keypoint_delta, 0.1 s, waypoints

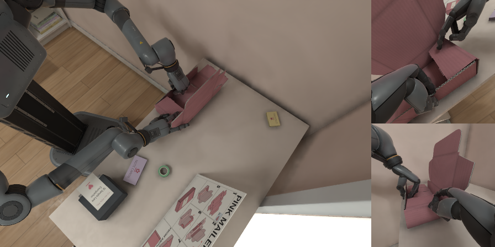R -90 828 358, 5 77 63, 97 -20 16, 0, tips 35 77 94, 30 117 117, 6 42 63, -22 148 92. L -33 843 502, -12 99 9, -74 -15 65, 0, tips 11 -28 123, 23 -41 121, 6 -43 122, -13 -48 121. Base. Camera 878, 1 92 38, 100 -1 0

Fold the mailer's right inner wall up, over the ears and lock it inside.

R512494510480506491481512489t500500500i500498501m500499500r499504493 L499505500497498503503500497t504473491i499515491m500504497r500500500 B500500499
